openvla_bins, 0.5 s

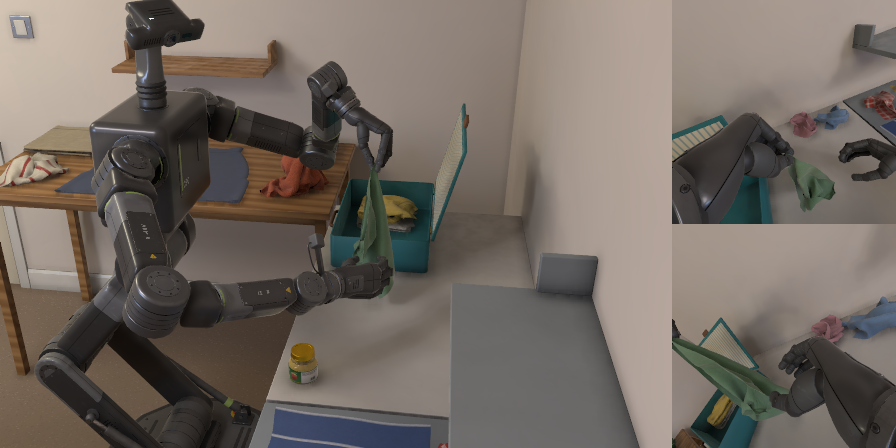R 69 81 1578, 15 -24 96, 99 7 -14, 36, tips 15 21 124, 21 72 125, 4 72 125, -12 72 121, -28 74 109. L 89 -129 1620, 4 100 9, -99 2 14, 0, tips 15 -42 124, 21 -52 126, 3 -45 124, -13 -47 122, -28 -49 109. Base. Camera 951, 0 -90 -44

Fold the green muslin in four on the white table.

126 131 148 126 64 130 47 129 141 125 128 121 127 128 124 127 128 126 128 128 127 128 128 128 128 128 128 128 1 128 128 128 128 128 128 128 128 128 128 128 128 128 128 128 128 128 128
